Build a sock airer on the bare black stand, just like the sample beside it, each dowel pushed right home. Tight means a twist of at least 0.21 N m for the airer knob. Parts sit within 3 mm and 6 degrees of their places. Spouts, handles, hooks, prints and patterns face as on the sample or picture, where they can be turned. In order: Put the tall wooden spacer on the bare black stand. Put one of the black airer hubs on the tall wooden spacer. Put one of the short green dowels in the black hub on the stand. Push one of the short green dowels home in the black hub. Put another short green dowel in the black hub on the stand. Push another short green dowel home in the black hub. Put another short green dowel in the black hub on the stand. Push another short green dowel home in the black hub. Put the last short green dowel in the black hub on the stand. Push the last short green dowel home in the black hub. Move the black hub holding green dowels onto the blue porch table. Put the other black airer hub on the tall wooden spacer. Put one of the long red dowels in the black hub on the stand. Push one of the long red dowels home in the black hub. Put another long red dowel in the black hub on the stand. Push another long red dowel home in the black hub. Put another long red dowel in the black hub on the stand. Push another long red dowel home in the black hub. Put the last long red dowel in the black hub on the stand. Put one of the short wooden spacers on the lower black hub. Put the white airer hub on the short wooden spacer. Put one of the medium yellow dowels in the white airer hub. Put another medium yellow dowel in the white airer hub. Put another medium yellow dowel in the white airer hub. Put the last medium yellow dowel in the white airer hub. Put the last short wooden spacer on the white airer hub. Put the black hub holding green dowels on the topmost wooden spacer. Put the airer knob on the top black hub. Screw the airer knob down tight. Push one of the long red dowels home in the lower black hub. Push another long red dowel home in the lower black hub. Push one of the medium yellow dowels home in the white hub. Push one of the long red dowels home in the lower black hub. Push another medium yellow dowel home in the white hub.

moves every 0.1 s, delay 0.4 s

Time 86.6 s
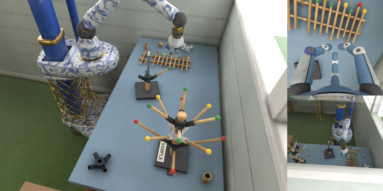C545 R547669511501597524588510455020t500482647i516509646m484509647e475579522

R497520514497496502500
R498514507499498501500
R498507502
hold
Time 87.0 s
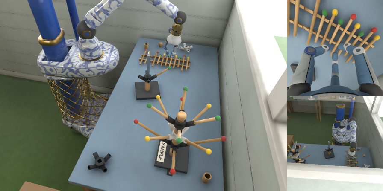C545 R545682529490599508595512472020t500482647i516509646m484509647e479585536

hold
hold
hold
R500505500
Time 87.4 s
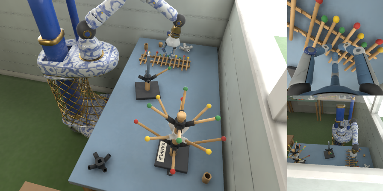C545 R544688533487599504596514476020t500482647i516509646m484509647e481588539

R499511501
R498514501
R498514501
R499513500
R499510500
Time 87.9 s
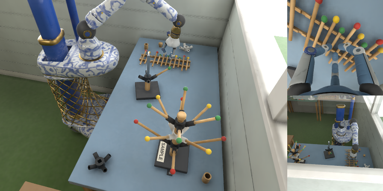C545 R544689533487599505596513476020t500482647i516509646m484509647e481588539

R499506500
hold
Ri501502501
Rm499502501
